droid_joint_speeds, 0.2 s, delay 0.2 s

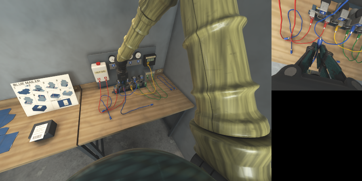R joints 140 5 18 107 -31 -32 34, 744 -101 240, 12 0 -99, 3 -100 0, 12. Torso joints 757. Base. Head -17 44. Camera 129 -24 760, 69 -21 -69, -29 -96 0

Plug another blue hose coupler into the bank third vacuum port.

[-0.36, 0.11, -0.07, -0.29, -0.14, 0.06, -0.09, 1.00, 0.001, 0.000, 0.000, 0.00, 0.00, 0.00]
